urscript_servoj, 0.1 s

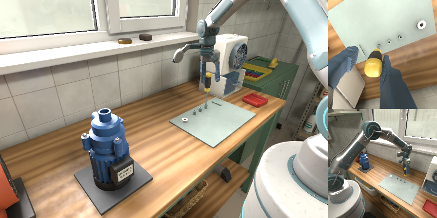R joints 1 43 83 -6 53 19, 667 -36 174, 0 -8 -100, 29 95 -8, 54. Torso joints 271. Base. Camera -127 487 539, 81 -31 -50, -35 -94 3
servoj([0.0241, 0.7576, 1.4509, -0.1044, 0.9294, 0.3354])
rq_move(103)
set_torso([0.271])
set_base([0.000, 0.000, 0.0000])

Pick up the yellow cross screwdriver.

servoj([0.0247, 0.7577, 1.4515, -0.1044, 0.9279, 0.3353])
